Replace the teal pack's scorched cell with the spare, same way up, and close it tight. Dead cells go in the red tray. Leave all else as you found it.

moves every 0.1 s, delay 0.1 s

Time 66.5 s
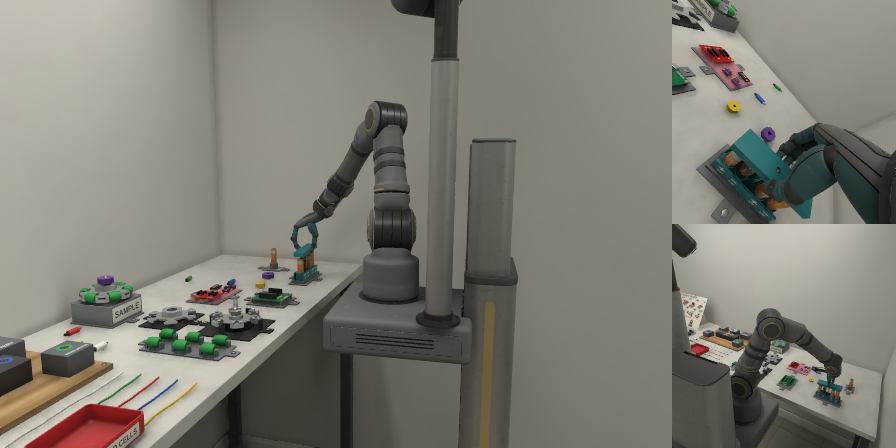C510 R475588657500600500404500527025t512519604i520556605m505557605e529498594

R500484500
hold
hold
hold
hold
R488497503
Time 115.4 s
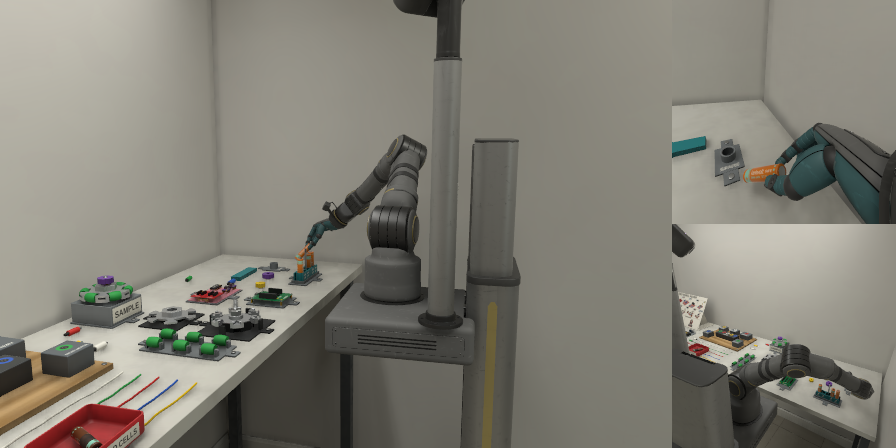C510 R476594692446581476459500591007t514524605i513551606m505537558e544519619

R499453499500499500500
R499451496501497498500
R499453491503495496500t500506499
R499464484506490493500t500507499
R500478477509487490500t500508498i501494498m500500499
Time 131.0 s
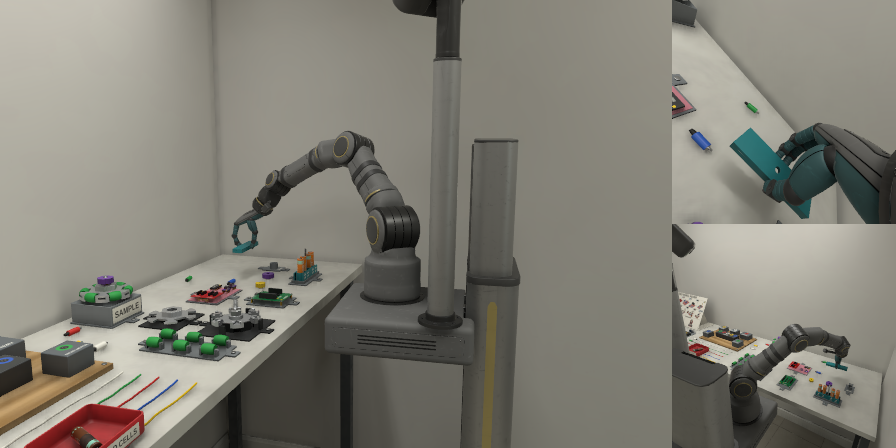C510 R430587667500600500403500525025t513519604i520556605m506556605e510516613

R553486487500501499500
R558494486
R560499486
R561501485
R561501485
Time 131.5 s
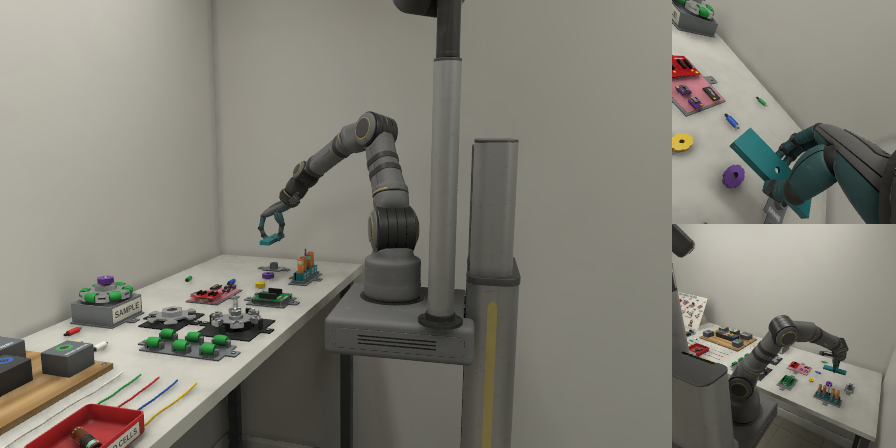C510 R453582662500600500403500526025t513519604i520556605m506556605e523504604

R557502486500500500500
R549504488
R536509491
R521513495
R509513498
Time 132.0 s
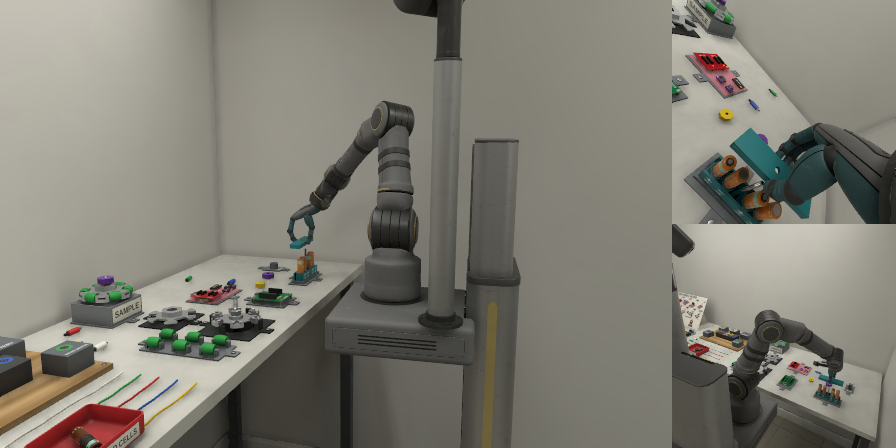C510 R473584657500600500404499526025t513519604i520556605m506556605e532498594

hold
R500504500
hold
hold
Rt502517496
R499500500499501500500
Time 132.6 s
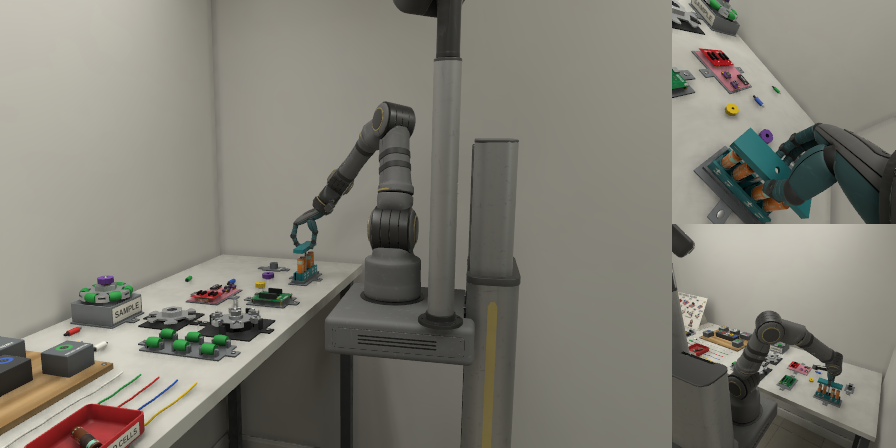C510 R475586657500600500404500526025t513519604i520556605m506556605e533499595

R500500501498501500500
R501501502497501500500
hold
R500501502
hold
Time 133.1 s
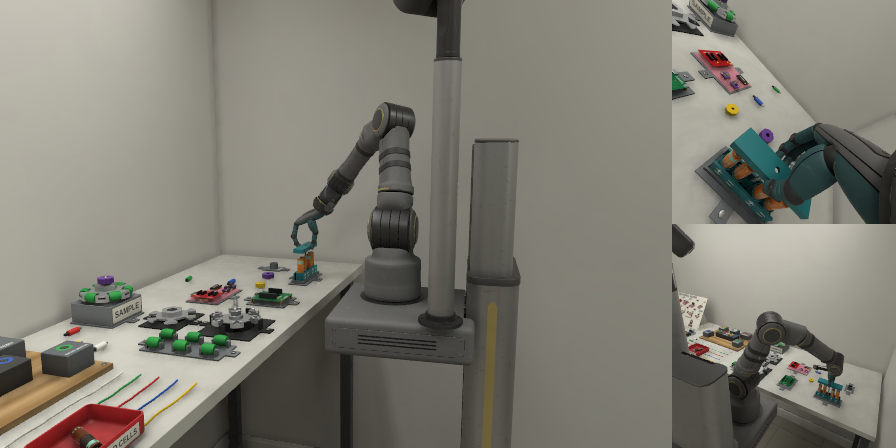C510 R475587657500600498404500527025t513519604i520556605m506556605e533499596

hold
hold
R500500500499500499500
R499501500499499499500
R499502500499499499500
R499503500
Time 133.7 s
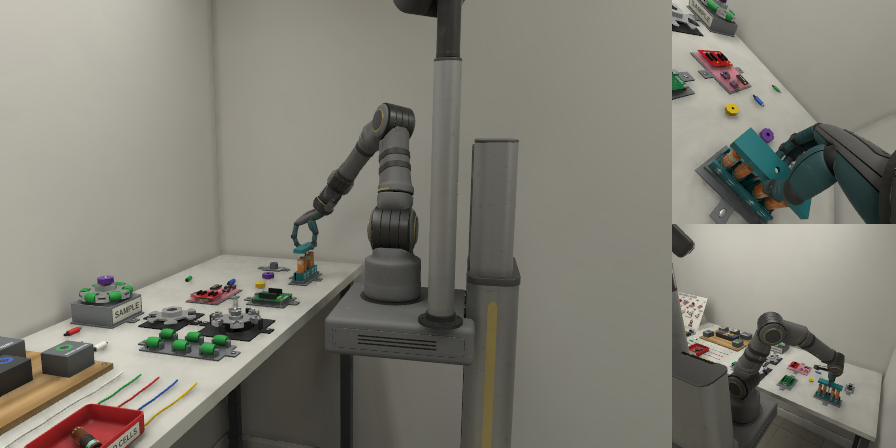C510 R475587657501600497404501527025t513519604i520556605m506556605e533500597

R500504500
R500504500
R499503501
R499502501
hold
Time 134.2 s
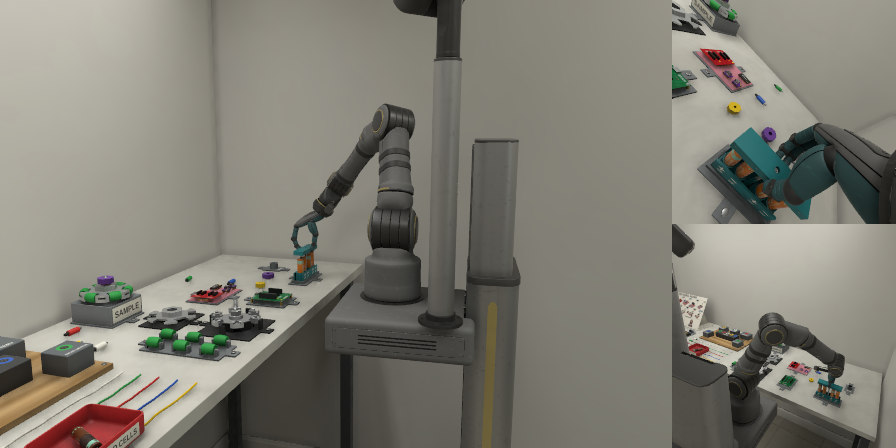C510 R475589657501600496404502526025t513519604i520556605m506556605e533500597

hold
hold
R500501500499499500500
R500503500
R500506501
R499507500
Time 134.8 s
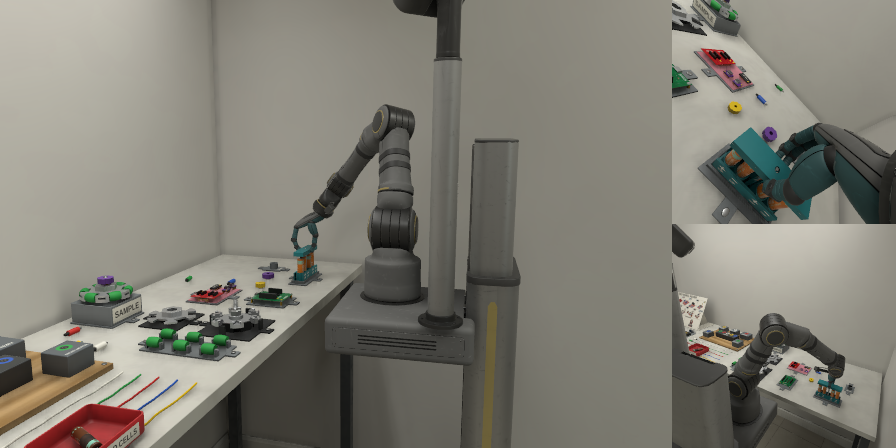C510 R475589658501600495403502526025t513519604i520556605m506556605e534500598

R499507500
R499506500
R499505500
hold
R500502500
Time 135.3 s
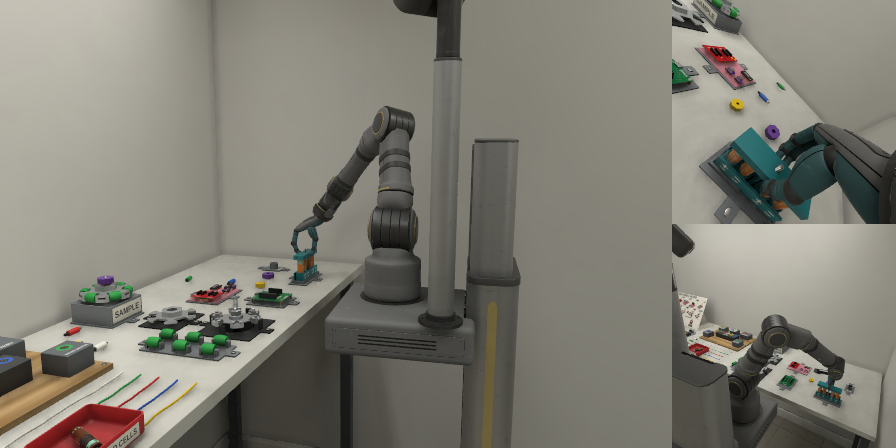C510 R475592658501600495403502526025t513519604i520556605m506556605e534501600

hold
hold
hold
Rt501513497i499493498m500494498
Rt500504499i500498499m500498499
Rt500499500i500501500m500501500
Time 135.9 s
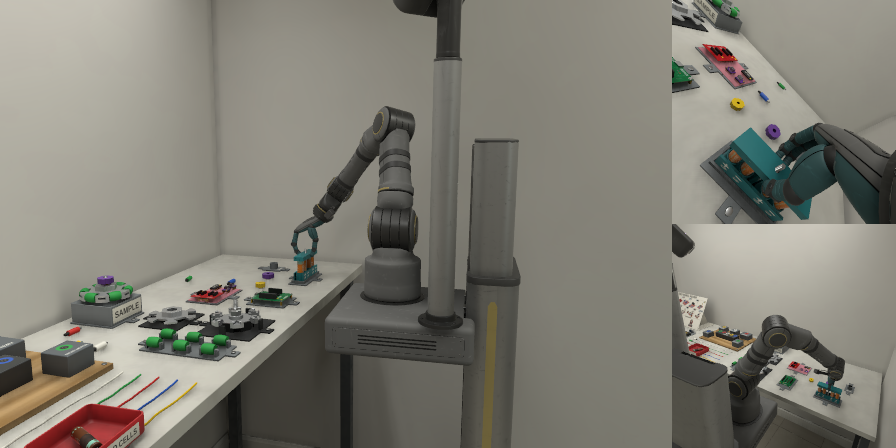C510 R475593658501600495403502526025t513518604i520556605m506556605e534501600

Rt500499500i500501500m500501500
Rt500499500i500502500m500502500
Rt500498500i500503500m500502500
Rt500495500i500507500m500507500
Rt500493500i500509500m500509500
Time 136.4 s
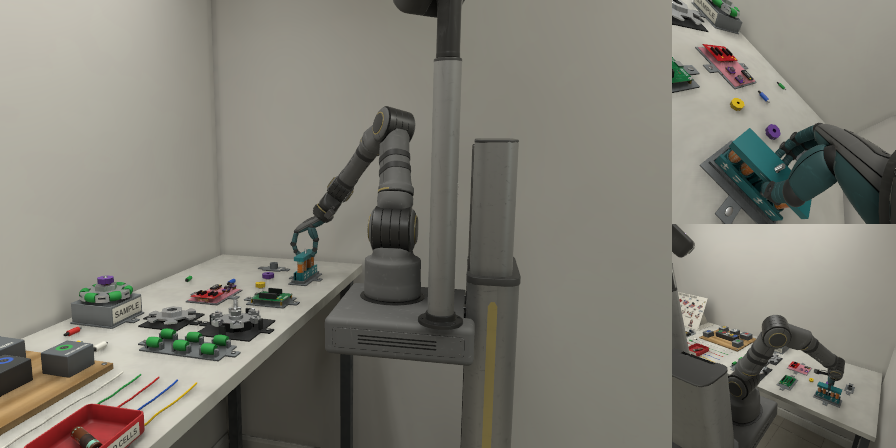C510 R475593658501600495403502526031t513516604i520560605m506559605e534501600

Rt500496500
hold
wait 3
R499499500
R499497500
R499489500
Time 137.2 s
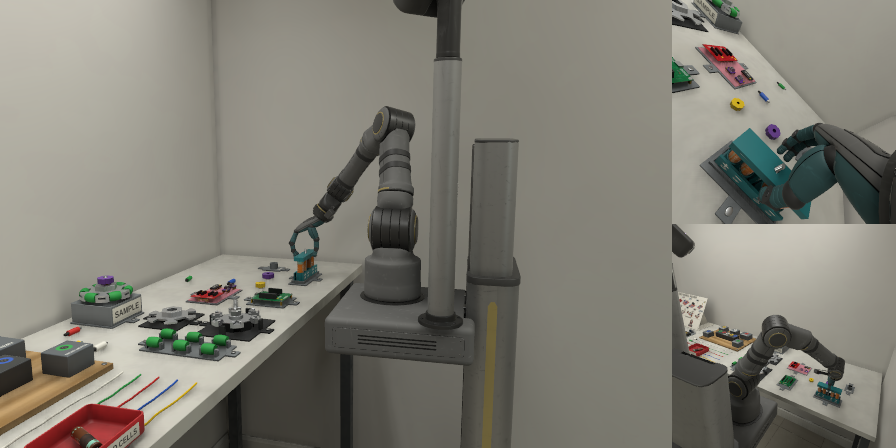C510 R475592658501600495403502526045t513511604i520568605m506567605e534501600

R499479500
R498471499500499500500
R494468496500497500500
R484476488501493500500
R472487479501488500500
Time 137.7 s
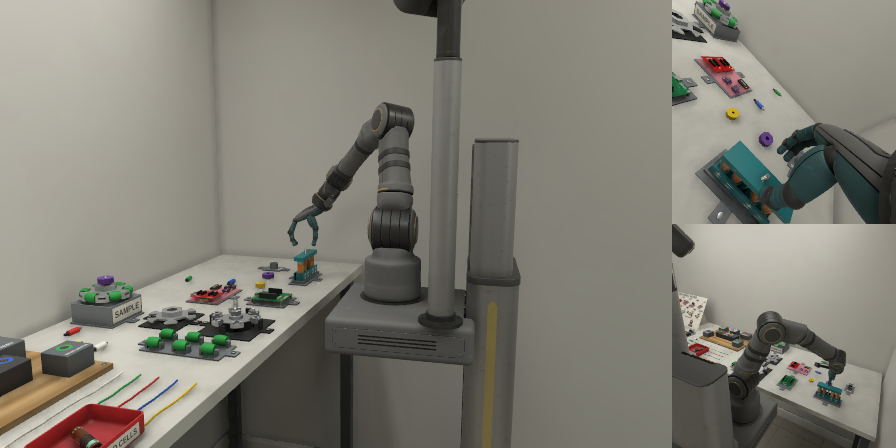C510 R474583657501600496403502524045t513511604i520568605m506567605e533499596

R461497471502483500500
R453501465502479501500
R449503462502477501500
R449506461502477501500e490508515
R456514466501480501500
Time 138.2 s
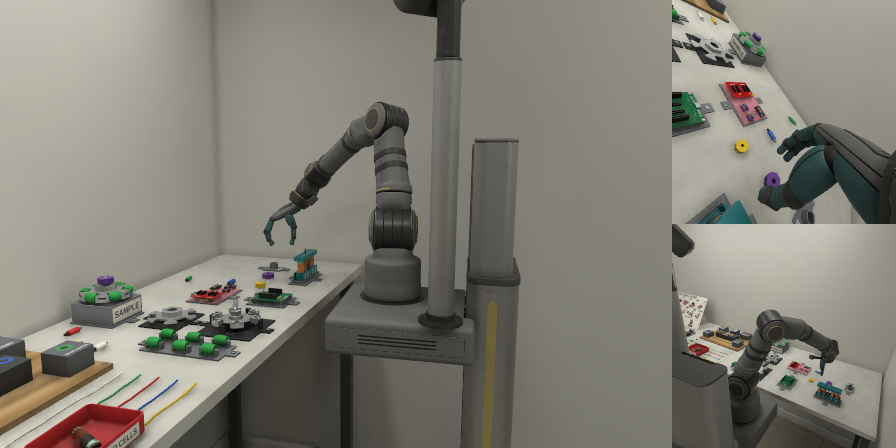C510 R457582644501600499400501498045t513511604i520568605m506567605e529499595

R464524473501484501500
R477534483500490501500
R488540491
R496540497500498501500
R499534499
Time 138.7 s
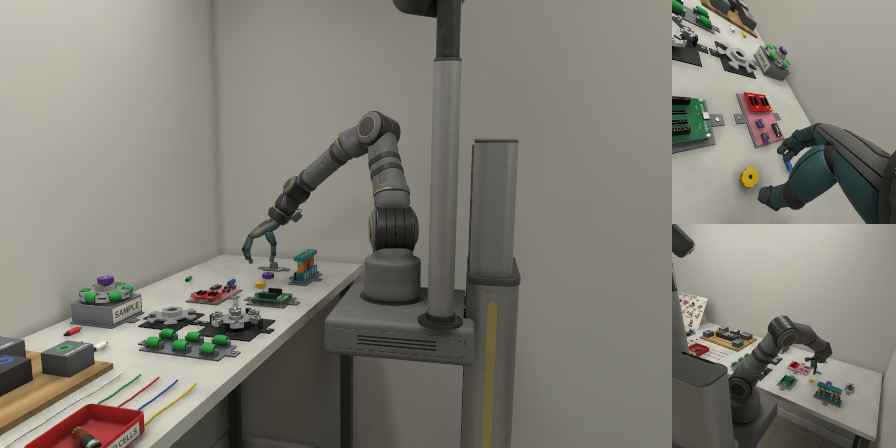C510 R446594635500600500402500480045t513511604i520568605m506567605e525504604

R500523500
hold
hold
hold
hold
